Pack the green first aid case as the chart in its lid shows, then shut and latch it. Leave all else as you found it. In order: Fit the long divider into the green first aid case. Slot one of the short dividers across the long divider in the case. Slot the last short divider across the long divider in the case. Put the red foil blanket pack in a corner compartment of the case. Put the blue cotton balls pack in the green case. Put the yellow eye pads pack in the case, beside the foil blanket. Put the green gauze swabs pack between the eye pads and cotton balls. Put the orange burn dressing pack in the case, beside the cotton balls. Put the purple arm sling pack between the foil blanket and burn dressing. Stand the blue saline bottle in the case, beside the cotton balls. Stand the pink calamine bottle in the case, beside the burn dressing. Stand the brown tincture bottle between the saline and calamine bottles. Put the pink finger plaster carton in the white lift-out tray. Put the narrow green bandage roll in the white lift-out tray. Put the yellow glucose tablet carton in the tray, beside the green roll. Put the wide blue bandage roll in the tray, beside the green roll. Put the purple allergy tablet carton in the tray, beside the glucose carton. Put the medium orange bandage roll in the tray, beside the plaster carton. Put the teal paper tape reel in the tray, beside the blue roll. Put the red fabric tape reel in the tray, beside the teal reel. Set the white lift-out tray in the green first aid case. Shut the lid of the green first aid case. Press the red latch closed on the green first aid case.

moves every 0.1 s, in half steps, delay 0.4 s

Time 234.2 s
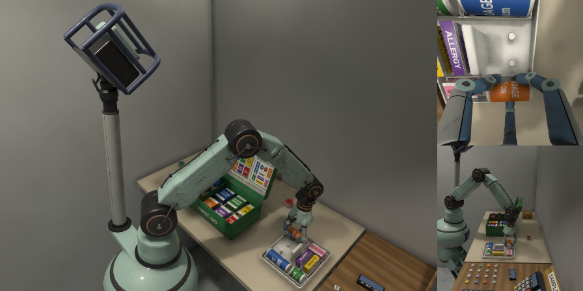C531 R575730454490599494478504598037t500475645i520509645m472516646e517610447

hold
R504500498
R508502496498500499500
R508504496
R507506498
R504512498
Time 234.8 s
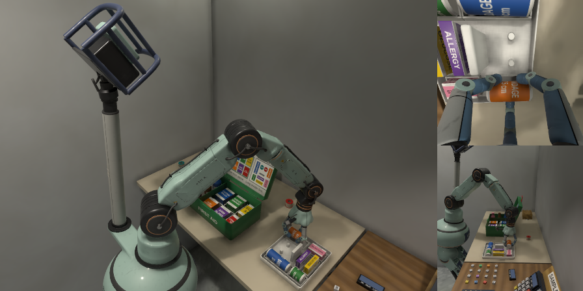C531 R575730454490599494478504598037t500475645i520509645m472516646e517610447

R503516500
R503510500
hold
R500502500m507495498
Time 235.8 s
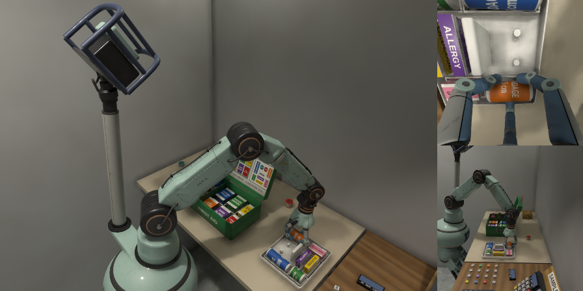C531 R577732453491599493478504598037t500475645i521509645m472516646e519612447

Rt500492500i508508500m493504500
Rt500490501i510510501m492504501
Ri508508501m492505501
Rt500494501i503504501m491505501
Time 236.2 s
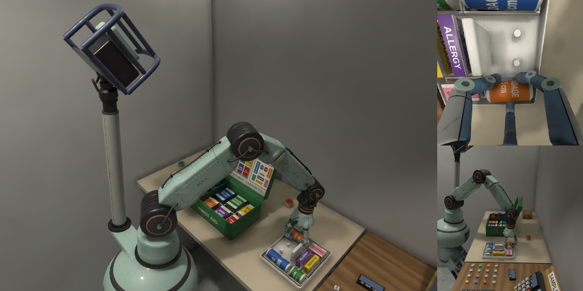C531 R577732453491599493478504598039t500474645i523508645m472517646e519612447

Rt500495501i500501501m490506502
Rt500495501m489507502
Rm488508502
Rm487508502
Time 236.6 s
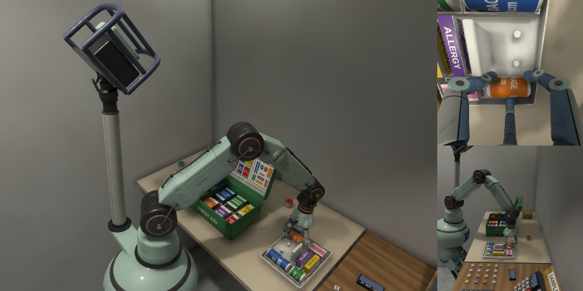C531 R577732453491599493478505597054t500466646i532518646m470517645e519612447

Rt500496501m486509502
R498490499
R497466500m485510502
R481444505500508500500t500497500i501501500m486509501
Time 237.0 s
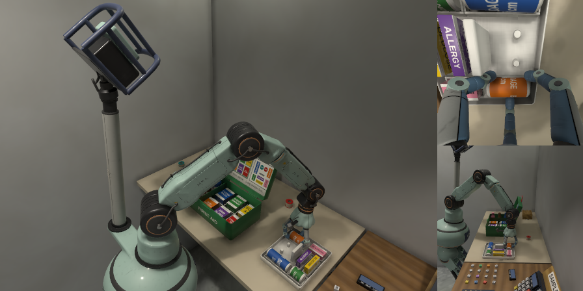C531 R577732453491599493478505597055t500464647i531518647m470517645e519612447

R452430515500518503500t500500499m499501500
R426426526501526506500t500502499m510494499
R411426529499532507500m513492499
R405426529499534507500t500502500
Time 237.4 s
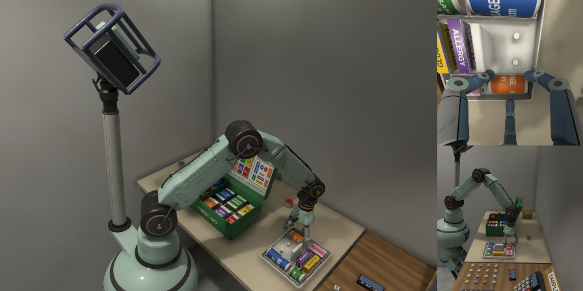C531 R575725454490599493480505598068t500460647i531518647m456526648e515608446

R401426531498534509500
R400426533498534509500
R401426531498534509500
R401428534497534510500
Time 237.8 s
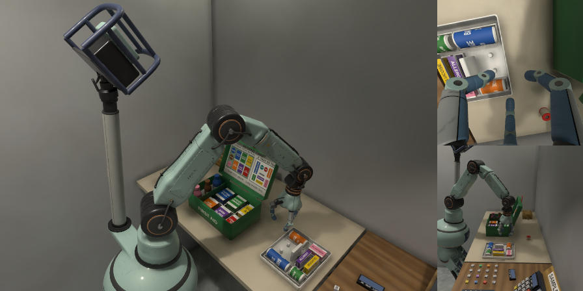C531 R560711459487599496499504600061t500462646i532519647m465520647e503597446

R400434538497534510500
R401444551496536512500
R402458565496538512500
R408480580496538512500
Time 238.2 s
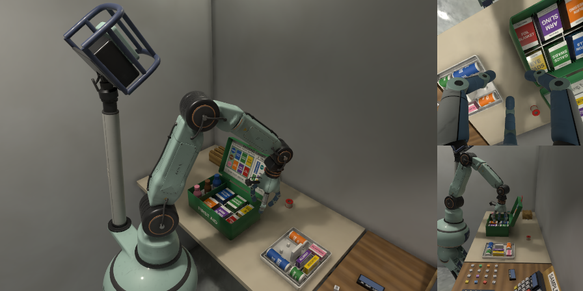C531 R538695466481598499525506597059t500463647i532519647m468519647e484585444

R417500592496538512500
R428518601494536513500
R434528606494534513500
R437534608496532512500
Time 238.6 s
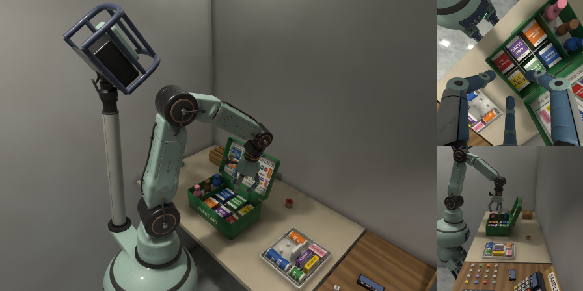C531 R514684481474597502553512584058t500463647i532519647m468519647e467579441

R439534605494532511500
R438534607494534511500
R438536607494534511500
R438536607493532512500
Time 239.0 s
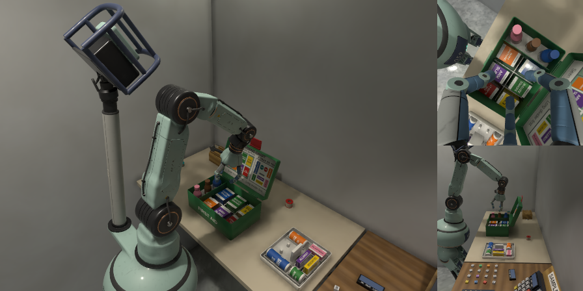C531 R499689504467594505571521567058t500463647i532519647m468519647e470581448

R437536608493532512500
R438536607493532512500
R438534604493532512500
R437536608493532512500
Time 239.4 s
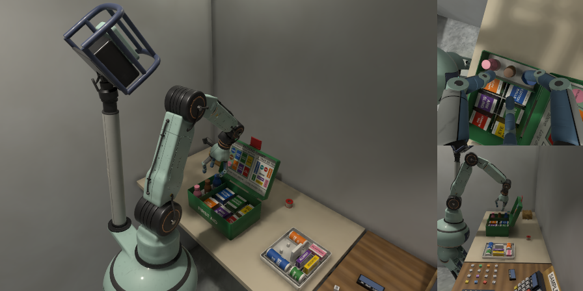C531 R485696527461592508583531546058t500463647i532519647m468519647e473587462

R437536608490530513500
R438536607490530513500
R438536607490530513500
R438536607490530513500
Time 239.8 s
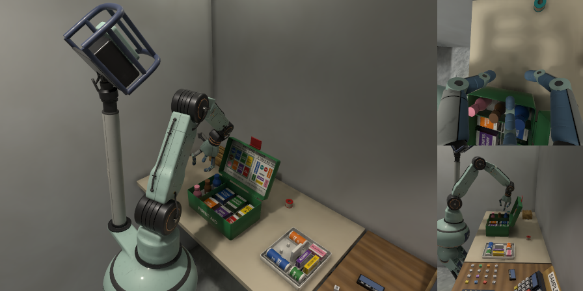C531 R473703547457589511588540526058t500463647i532519647m468519647e474593474

R438536607490530513500
R437536605489530514500
R440534601489528514500
R452534580493522509500
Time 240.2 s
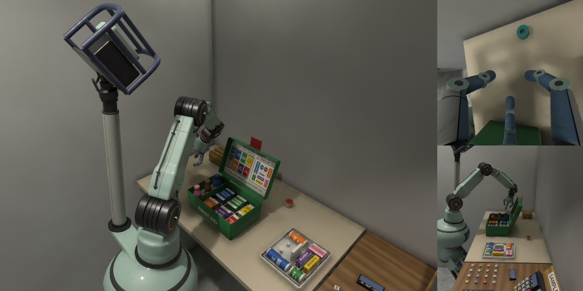C531 R458711573451586514587550499058t500463647i532519647m468519647e471609494

R467536551495516506500
R483526525
R493512509
hold
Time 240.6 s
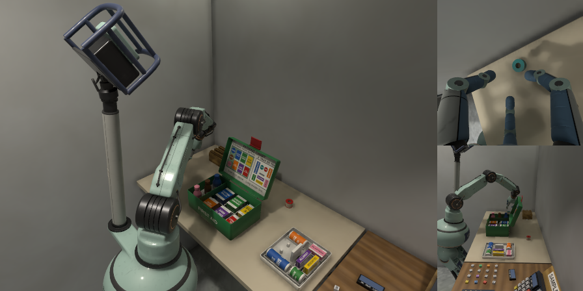C531 R445718594446583516580556478058t500463647i532519647m468519647e467627507

R500502500
hold
hold
hold
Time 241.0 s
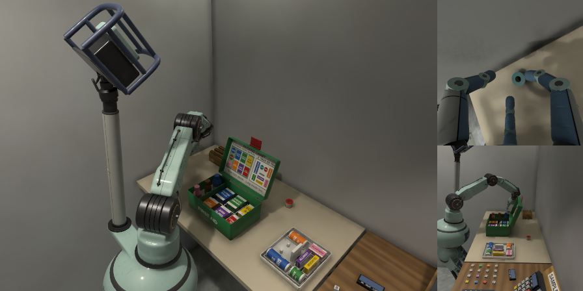C531 R443722597446582517578557475058t500463647i532519647m468519647e466631510

R498516499
R497534498
R493542499
R487540500i499499500
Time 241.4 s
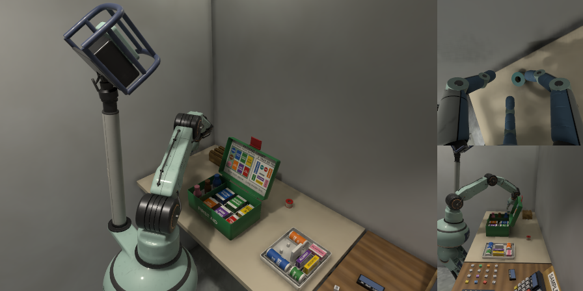C531 R443722597446582518578557475058t500463647i532519647m468519647e466631510

R485534503t500504499i495497499m505497499
R483528505t500502500i498499500m502499500
R489516504t500503499i496497499m504498499
Rt500500501i501500500m500500501
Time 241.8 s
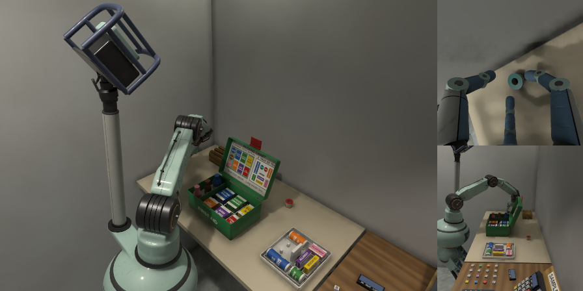C531 R442730597446582518578557475058t500463647i532519647m468519647e465635511

hold
Rt500504501i496498501m504498501
Rt500512500i490495501m511494500
Ri490494500
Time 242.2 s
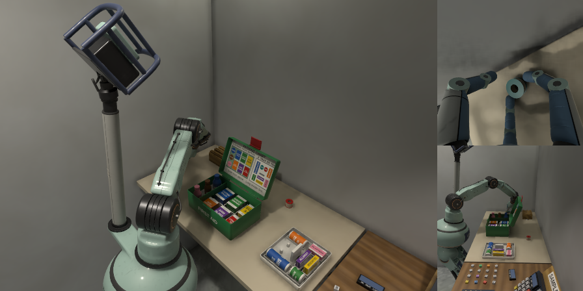C531 R439734598446582518578557475052t500466646i529516646m471517646e464638513

Rt500505498i495497498m506497498
Rt500504498i492496496m508496496
Rt500503498i492497496m508496496
hold
hold
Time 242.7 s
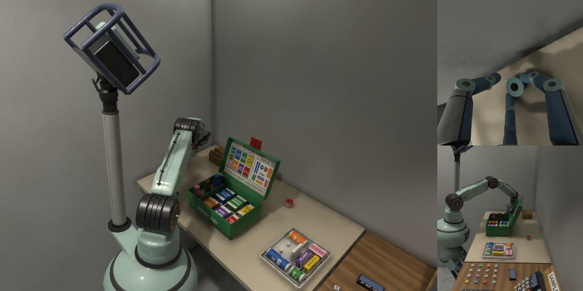C531 R439734598446582518578557475037t500475647i524513648m476513648e464638513

hold
hold
hold
hold
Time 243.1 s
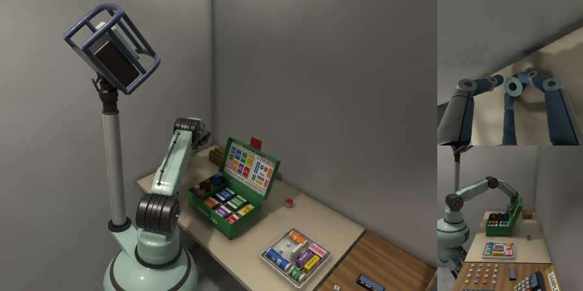C531 R439734598446582518578557475032t500479645i523511646m477510646e464638513

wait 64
R501496498
R512480494
R526462487
R537446473494508498500
R542436457489518494500
R549426439487524490500
R553418430486528489500
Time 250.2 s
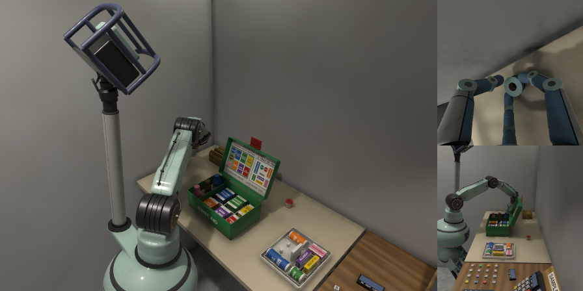C531 R441731597446582518578557475032t500479645i523511646m477510646e466634511

R555416424486532489500
R558420421486534489500
R560428418486534489500
R564436413487534490500
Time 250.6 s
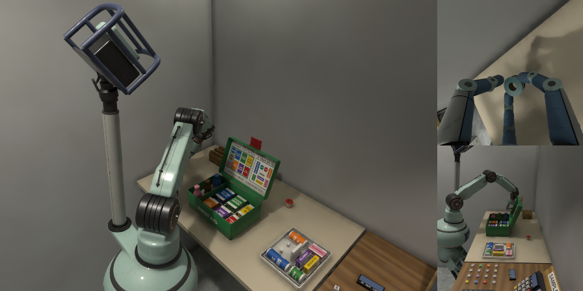C531 R450719588451585519577552463032t500479645i523511646m477510646e468620503

R567452410487536490500
R573466405489536491500
R573480405490534490500
R573490402493536489500
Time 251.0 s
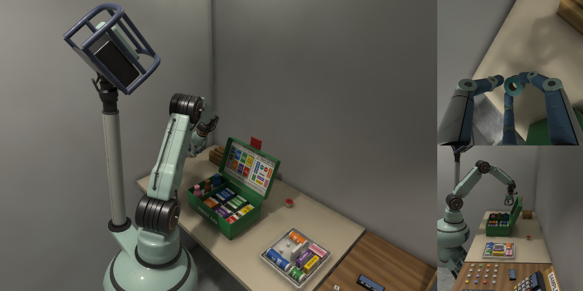C531 R464700569465591522566541437032t500479645i523511646m477510646e469596480

R573498402495536491500
R574500400495534491500
R577502400495536491500
R577502400496536492500
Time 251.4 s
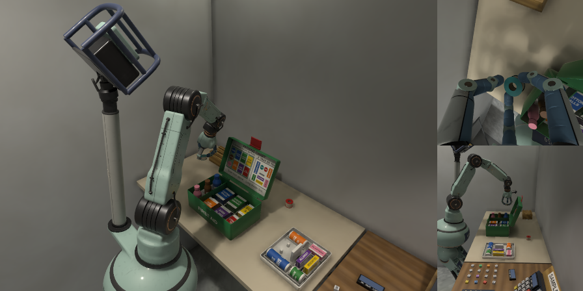C531 R481693548477594525548533419032t500479645i523511646m477510646e468585462

R574502400497534490500
R575500399499536492500
R577500400501536493500
R576502402502536491500
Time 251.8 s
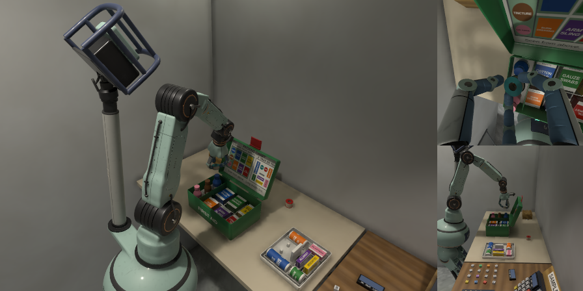C531 R497693526490596527526529408032t500479645i523511646m477510646e466580448

R577502400503536490500
R576504402503536492500
R577510400505536491500
R578518401506536492500
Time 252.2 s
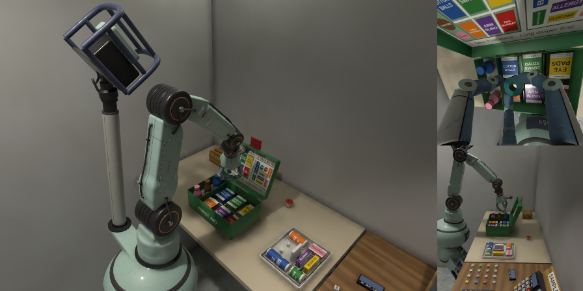C531 R511693506501596529505529404032t500479645i523511646m477510646e463578441

R576528404509536492500
R575540406509538492500
R572552409511536493500
R567564413512534492500
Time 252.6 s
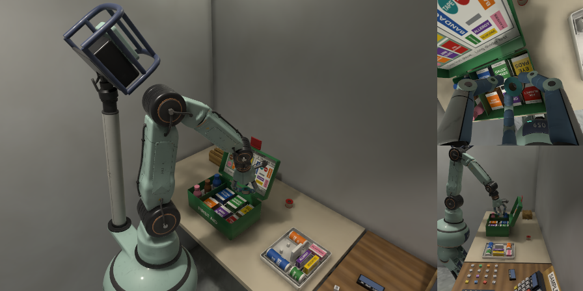C531 R528694484515594531481533408032t500479645i523511646m477510646e460577437

R566570414512536492500
R564574416513534493500
R557570428513530493500
R547568440511526493500
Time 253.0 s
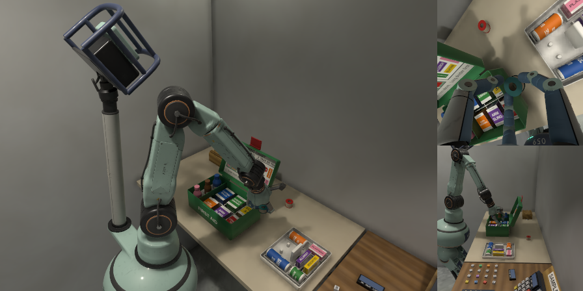C531 R546703462529590533457543421032t500479645i523511646m477510646e475580437

R529560464
R515550484500506497500
R507528495
hold
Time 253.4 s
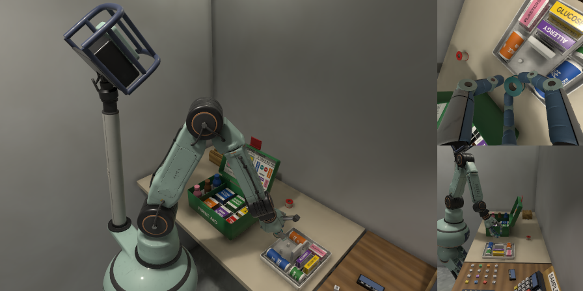C531 R557717446539586534443551436032t500479645i523511646m477510646e491587433

hold
hold
hold
hold
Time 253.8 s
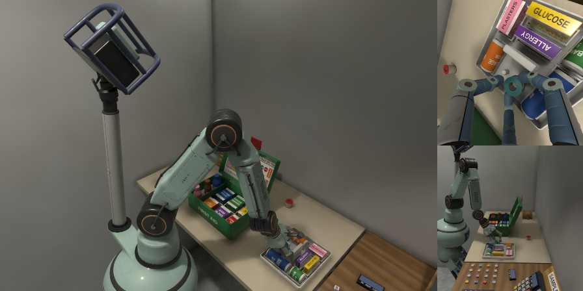C531 R561727441543584533440553441032t500479645i523511646m477510646e503594430

hold
hold
hold
hold
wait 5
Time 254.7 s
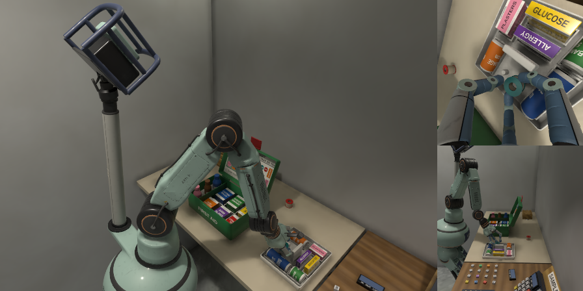C531 R561727441543584533440554441032t500479645i523511646m477510646e503594431

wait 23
R496502502
R492506501499502502500
R493512499
R497520500500502500500
R500524500
R500524500
R498514499
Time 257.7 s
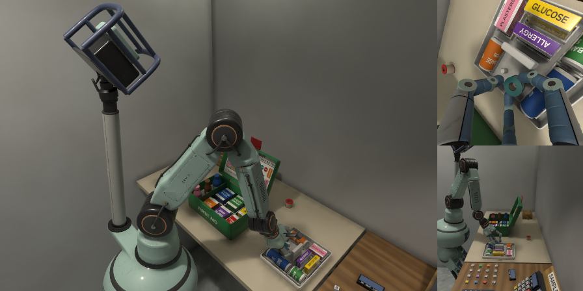C531 R560729441543585532439553441032t500479645i523511646m477510646e503594431

hold
hold
hold
hold
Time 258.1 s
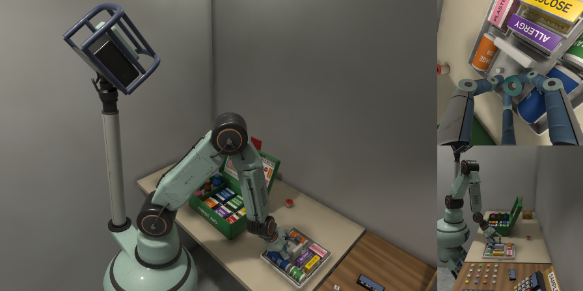C531 R559732441542585532439553442031t500479645i524511646m478505644e507597430

hold
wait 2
R504504501
R504496501
R503486502
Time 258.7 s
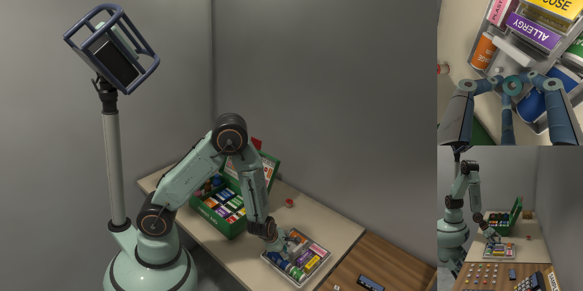C531 R559732441542585532438553442031t500479645i524511646m478504644e507597430

R502478501
R500476500
R498486499
hold
hold
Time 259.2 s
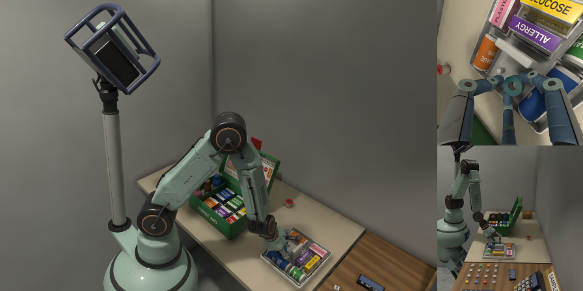C531 R560730442543585532439553441032t500479645i524511646m477508645e504595431

hold
hold
hold
hold
hold
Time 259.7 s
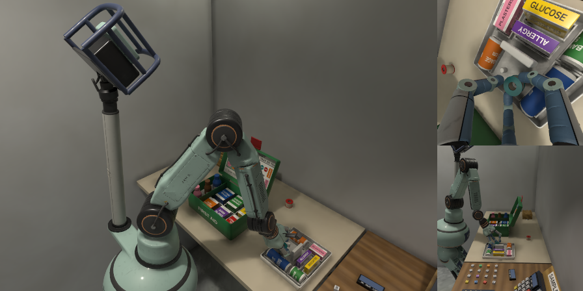C531 R559728441543585532439553441032t500479645i524511646m477508645e503594431

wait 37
R500504503493500499500
R500508503487500500500
R499514502
R500516500497502500500
R501518498
R500516500
R498512499
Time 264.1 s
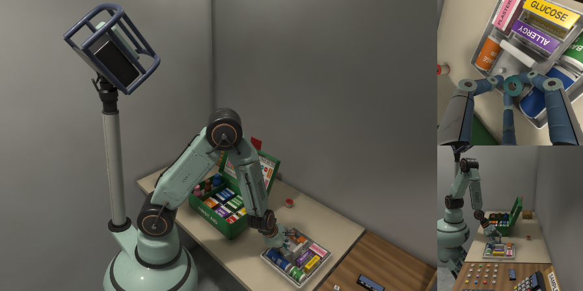C531 R559730442543586527439550438032t500479645i524511646m477508645e503594433

hold
R504508501498500499500
Rm506506500
hold
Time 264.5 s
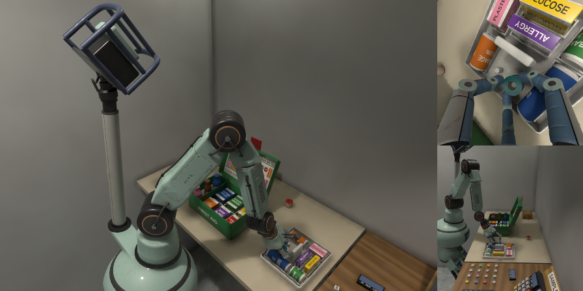C531 R559732441543586527438549439030t500479645i524511646m479504644e505596433

hold
hold
hold
hold
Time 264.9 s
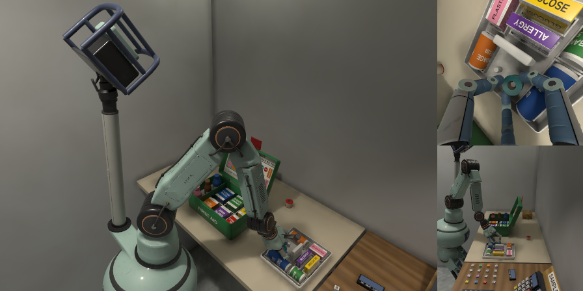C531 R559732441542587527438549439030t500479645i524511646m479503644e505596433

hold
R502500501500500500500
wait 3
R500500500500500500500
hold
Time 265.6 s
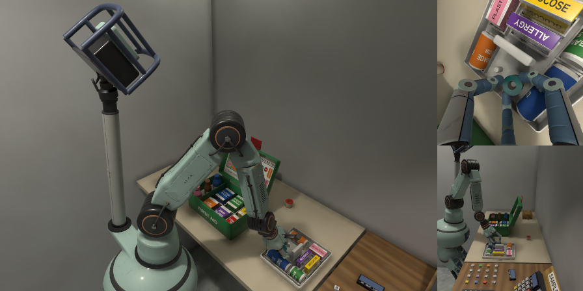C531 R559732441541587527438548439031t500479645i524511646m478505645e505596432

hold
hold
R500500500
hold
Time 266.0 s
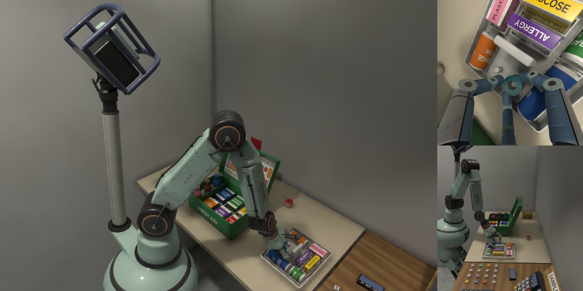C531 R559732441541587527437548439031t500479645i524511646m478506645e505595432

hold
hold
hold
Rt500499500i493499498m505501499
Rt500495501i497501499m500503500
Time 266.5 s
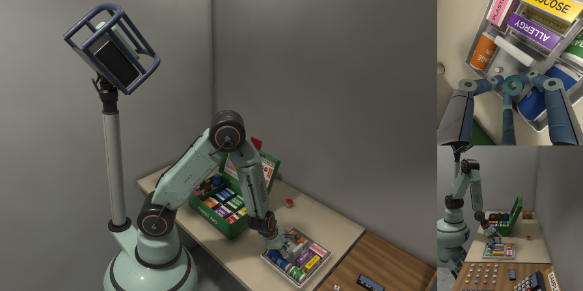C531 R559732441541587527437549439031t500479645i524511646m478507645e505595433

Rt500491502i501504500m496506501
Rt500491502i502504500m495507501
Ri502504500m494508501
Rm494509502
Ri501501500m494510502
Rm494510502
Rm494511502
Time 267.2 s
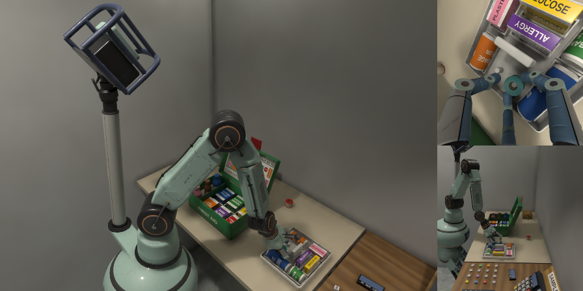C531 R559732441541587527437549439039t500471646i526514646m477508645e504595433

Rm494512503
Rm494512503
R498494499498500496500m494513503
R496474499m494513502
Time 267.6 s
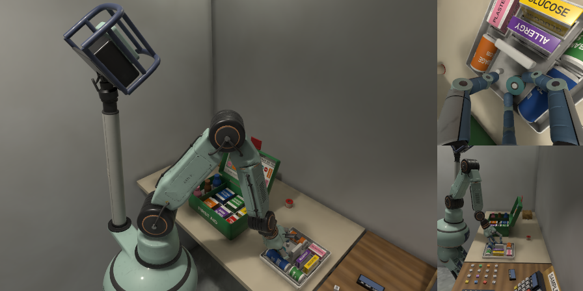C531 R559732441541587527437549439044t500469647i527516646m475511645e504595432

R501464524498490499500t500494500i505503500m489513500
R517466565498474503500m494503499
R534474599499464507500i504502500m498496499
R540484614502460507500m502493499
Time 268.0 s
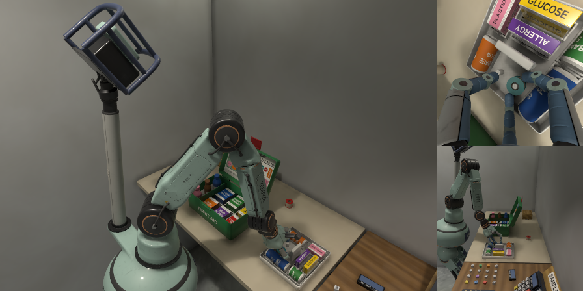C531 R559730441542587527438549439048t500469647i527516646m472519648e502593433

R542490618503458505500
R542490618506458505500m502497500
R541490619508458503500
R542490618509458502500
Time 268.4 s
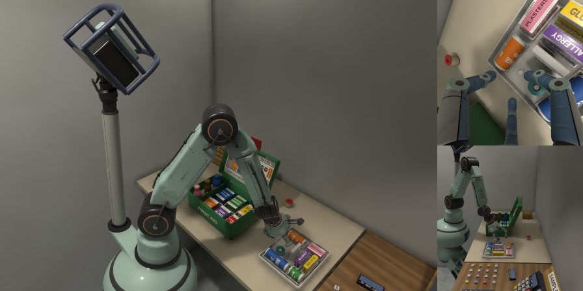C531 R562724454535588532448547429061t500463647i531518646m465524647e499592437

R540490616513458500500
R541492612514460498500
R533500590511470499500
R521512560508482499500
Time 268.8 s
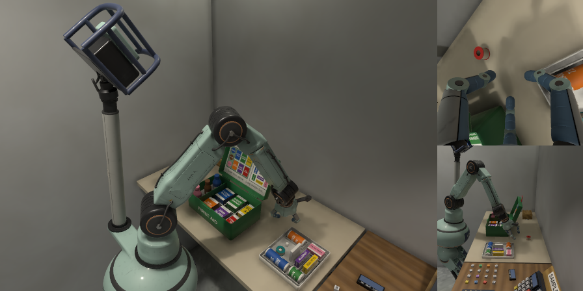C531 R571722481520588544470548417058t500463647i532518646m467519647e505598445

R511514532507490498500
R503508512
hold
hold
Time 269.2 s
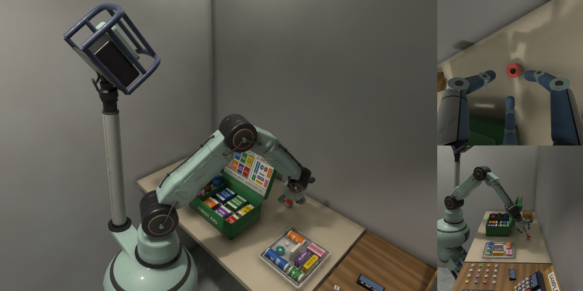C531 R580720504506584554494554416058t500463647i532518646m468519647e514609453

hold
hold
R505520504502502504500
R507540508503502505500t500501500m501499500
